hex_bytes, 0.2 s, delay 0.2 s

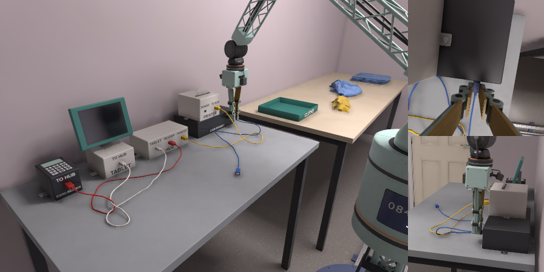R 162 472 1389, 2 100 -1, 66 -1 75, 16. Camera 1358, 0 39 92, 100 -1 0

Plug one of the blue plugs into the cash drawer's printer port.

8488067FE8008007FFFFF
